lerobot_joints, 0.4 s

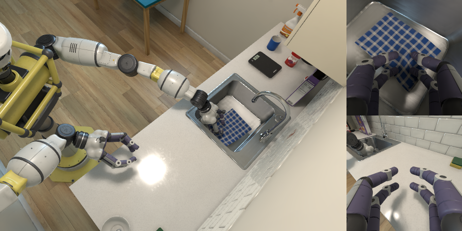R joints 129 31 -120 133 -140 70 20, 736 -110 1028, 89 15 -42, 17 -99 0, 37, tips 29 -31 234, 29 31 234, -29 31 234, -29 -31 234. L joints 93 7 -118 21 107 -49 107, 1190 332 782, 57 2 -82, 3 -100 0, 38, tips 29 33 234, 29 -31 233, -29 -32 233, -29 32 233. Torso joints 479. Camera 961 -421 2160, -6 47 -88, 96 28 8
{"right_j1.pos": 129.3, "right_j2.pos": 30.8, "right_j3.pos": -119.6, "right_j4.pos": 132.7, "right_j5.pos": -140.2, "right_j6.pos": 69.5, "right_j7.pos": 20.2, "right_grip.pos": 18, "right_thumb_x.pos": 29.5, "right_thumb_y.pos": -31.3, "right_thumb_z.pos": 234.5, "right_index_x.pos": 29.5, "right_index_y.pos": 31.0, "right_index_z.pos": 234.2, "right_middle_x.pos": -29.5, "right_middle_y.pos": 31.3, "right_middle_z.pos": 234.4, "right_ring_x.pos": -29.5, "right_ring_y.pos": -31.3, "right_ring_z.pos": 234.3, "left_j1.pos": 92.8, "left_j2.pos": 7.1, "left_j3.pos": -117.7, "left_j4.pos": 20.7, "left_j5.pos": 106.9, "left_j6.pos": -49.2, "left_j7.pos": 107.3, "left_grip.pos": 19, "left_thumb_x.pos": 29.5, "left_thumb_y.pos": 33.2, "left_thumb_z.pos": 234.0, "left_index_x.pos": 29.5, "left_index_y.pos": -30.7, "left_index_z.pos": 233.4, "left_middle_x.pos": -29.5, "left_middle_y.pos": -31.8, "left_middle_z.pos": 232.9, "left_ring_x.pos": -29.5, "left_ring_y.pos": 31.5, "left_ring_z.pos": 233.2, "t1.pos": 479.3}

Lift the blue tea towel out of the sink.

{"right_j1.pos": 129.3, "right_j2.pos": 30.7, "right_j3.pos": -119.6, "right_j4.pos": 132.7, "right_j5.pos": -140.2, "right_j6.pos": 69.5, "right_j7.pos": 20.2, "right_grip.pos": 18, "right_thumb_x.pos": 29.5, "right_thumb_y.pos": -31.2, "right_thumb_z.pos": 234.4, "right_index_x.pos": 29.5, "right_index_y.pos": 31.1, "right_index_z.pos": 234.2, "right_middle_x.pos": -29.5, "right_middle_y.pos": 31.0, "right_middle_z.pos": 234.3, "right_ring_x.pos": -29.5, "right_ring_y.pos": -30.9, "right_ring_z.pos": 234.2, "left_j1.pos": 92.7, "left_j2.pos": 7.2, "left_j3.pos": -117.7, "left_j4.pos": 20.8, "left_j5.pos": 106.9, "left_j6.pos": -49.1, "left_j7.pos": 107.3, "left_grip.pos": 11, "left_thumb_x.pos": 29.5, "left_thumb_y.pos": 27.3, "left_thumb_z.pos": 232.2, "left_index_x.pos": 29.5, "left_index_y.pos": -23.0, "left_index_z.pos": 231.4, "left_middle_x.pos": -29.5, "left_middle_y.pos": -24.8, "left_middle_z.pos": 231.5, "left_ring_x.pos": -29.5, "left_ring_y.pos": 23.8, "left_ring_z.pos": 231.1, "t1.pos": 479.2}
